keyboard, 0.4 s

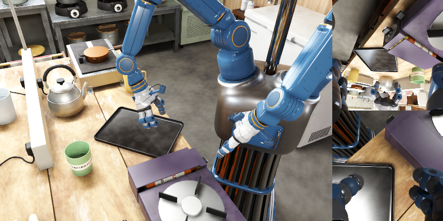R -29 634 780, 46 86 -23, -38 -5 -92, 63, tips 0 -43 116, 15 42 117, -15 42 117. L 206 597 640, -45 83 34, -45 12 -89, 115, tips 0 72 116, 15 -71 117, -15 -71 117. Camera 819, 1 61 79, 100 -1 0

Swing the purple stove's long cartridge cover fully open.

R> d2 f27 s6 k2 e12 l3 z3 L> a1 f29 w19 i2 q11 j4
